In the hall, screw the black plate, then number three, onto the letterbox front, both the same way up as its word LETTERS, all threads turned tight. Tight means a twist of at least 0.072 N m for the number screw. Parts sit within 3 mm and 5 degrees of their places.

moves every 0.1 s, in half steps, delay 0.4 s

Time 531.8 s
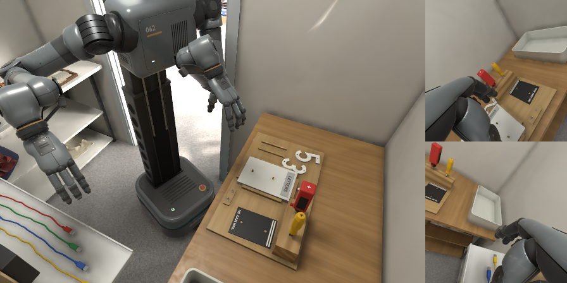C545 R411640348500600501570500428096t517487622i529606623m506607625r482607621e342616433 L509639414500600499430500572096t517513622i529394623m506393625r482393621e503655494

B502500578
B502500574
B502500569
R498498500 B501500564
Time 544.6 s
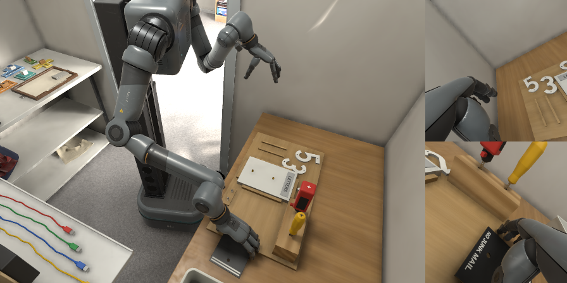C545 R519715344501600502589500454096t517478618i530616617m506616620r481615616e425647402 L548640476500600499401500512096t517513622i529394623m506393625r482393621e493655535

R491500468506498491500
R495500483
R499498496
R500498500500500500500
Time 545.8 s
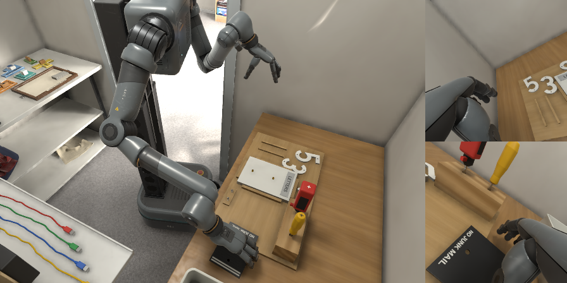C545 R517714336508599507588496453096t517478617i530615618m506616620r481616616e425645398 L547639476500600499401500512096t517513622i529394623m506393625r482393621e493655535

hold
hold
Ri500498501m500498502
Ri499495502m500495501
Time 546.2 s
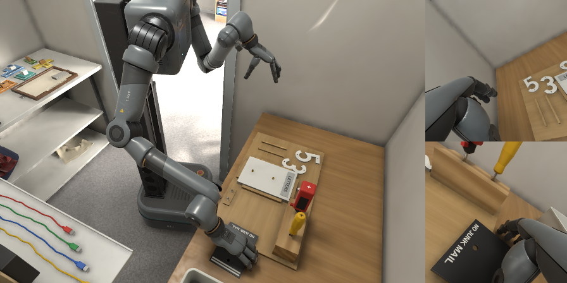C545 R518719336508600505587495450096t517478617i530615618m506616620r481616616e427646399 L548639476500600499401500512096t517513622i529394623m506393625r482393621e493655535

Rm500495501
Ri499495502m500495501
Ri499495502m500495501
Ri499495502m500495501
Ri499495502m500495501
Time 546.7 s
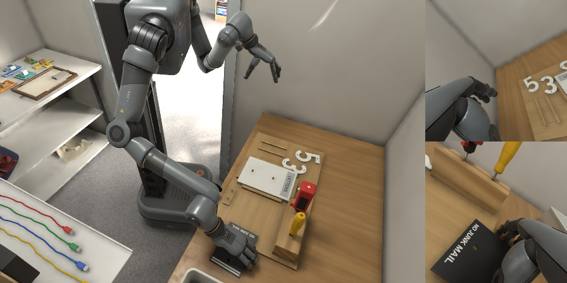C545 R518719336508600506587496450096t517478617i530612620m506613621r481616616e427646399 L548639477500600499401500512096t517513622i529394623m506393625r482393621e493655535

Ri499495502m500495501
Ri499495502m500495501
Ri499495501m500495500
Ri500495501m500495500
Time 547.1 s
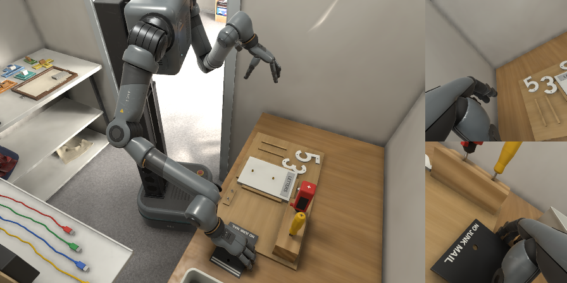C545 R518719336508600506587496450096t517478617i529607622m506607622r481616616e427646399 L548639476500600499401500512096t517513622i529394623m506393625r482393621e493655535

Rt500501500m500495500
R498498500i500498501
R498490500
R500478500
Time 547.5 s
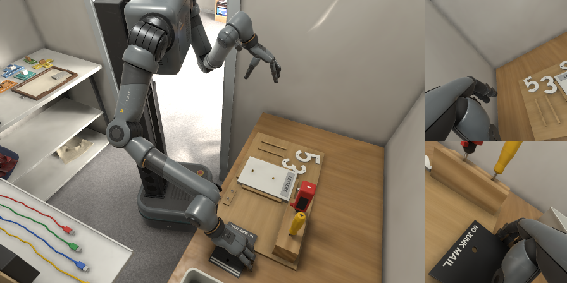C545 R518719336508600505587495450096t517477617i529601623m506602622r481616616e427646399 L548639477500600499401500512096t517513622i529394623m506393625r482393621e493655535

R501460504494500501500
R499448508489498504500
R498452510485496505500
R499464508485496505500
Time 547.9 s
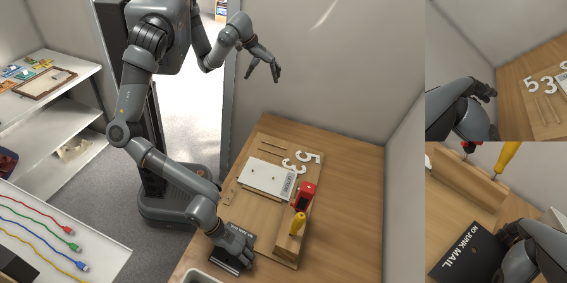C545 R517718336508600506587496450096t517478617i529601624m506601622r481616616e426646399 L548640476500600499401500512096t517513622i529394623m506393625r482393621e493655535

R499482506491498505500
hold
hold
hold
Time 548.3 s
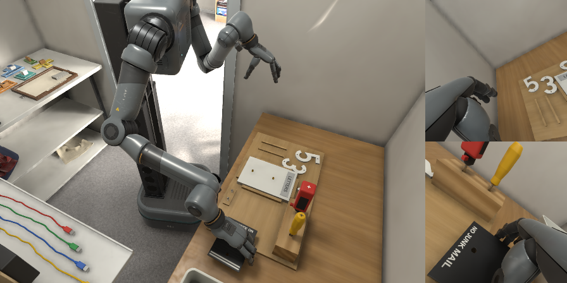C545 R517708337505600497588494452096t517478617i529601624m506601622r481616616e422645401 L548639477500600499401500512096t517513622i529394623m506393625r482393621e493655535

R507498517500490500500
R512498537500480500500
R518498550502470500500
R520498558502464498500
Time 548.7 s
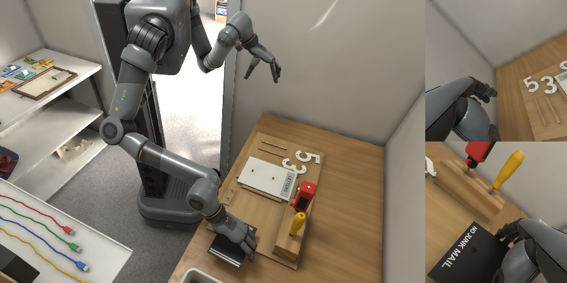C545 R517707338504600495588494453096t517478617i529601624m506601622r481616616e422645401 L548639476500600499401500512096t517513622i529394623m506393625r482393621e493655535

R521498563502462498500
R521498565504462501500
R521498563504462501500
R523498563502462498500
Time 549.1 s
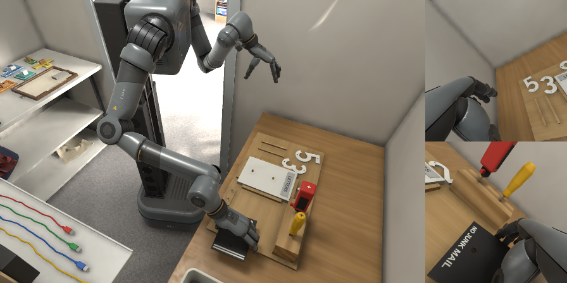C545 R520706346505600496595494468096t517478617i529601624m506601622r481616616e419642398 L548639477500600499401500512096t517513622i529394623m506393625r482393621e493655535

R523498563502462498500
R525498563504460501500
R526498561502460500500
R528498560502462500500
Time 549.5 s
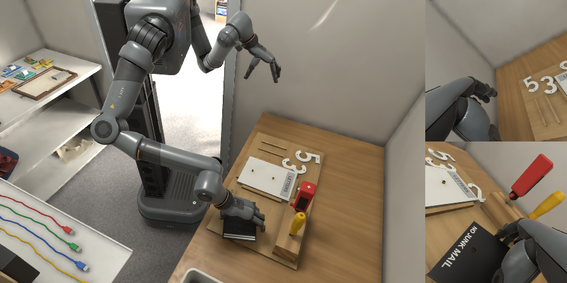C545 R525706360506600499600494496096t517478617i529601624m506601622r481616616e419637393 L548639476500600499401500512096t517513622i529394623m506393625r482393621e493655535

R528500562502462500500
R528500562502462500500
R528502560502462500500
R530502560502462500500
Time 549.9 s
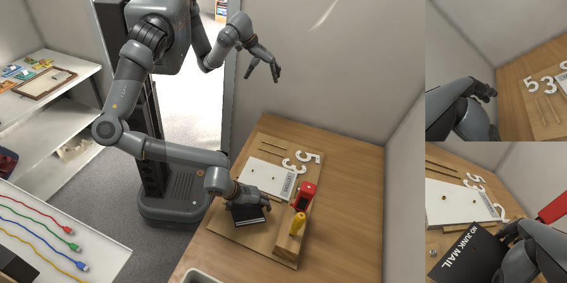C545 R530706373506600502596494526096t517478617i529601624m506601622r481616616e424634387 L548639476500600499401500512096t517513622i529394623m506393625r482393621e493655535

R532502560500462500500
R532502558500462500500
R530502558500462500500
R530502560500462500500
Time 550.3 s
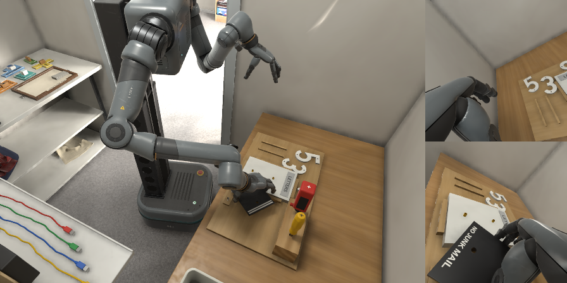C545 R536707387505600505585494552096t517478617i529601624m506601622r481616616e433635385 L548639476500600499401500512096t517513622i529394623m506393625r482393621e493655535

R530504560502462500500
R531504556502464500500
R527502545500472500500
R518500534500480500500
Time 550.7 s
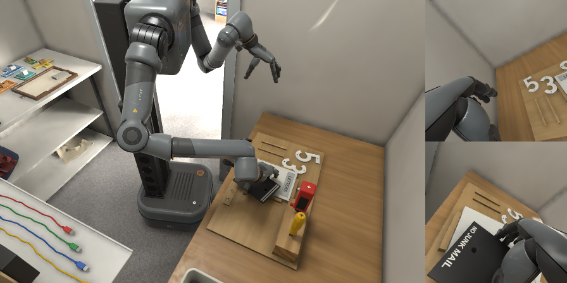C545 R543707400503600505567494574096t517478617i529601624m506601622r481616616e445637384 L548639476500600499401500512096t517513622i529394623m506393625r482393621e493655535

R507500517500490500500
hold
hold
hold
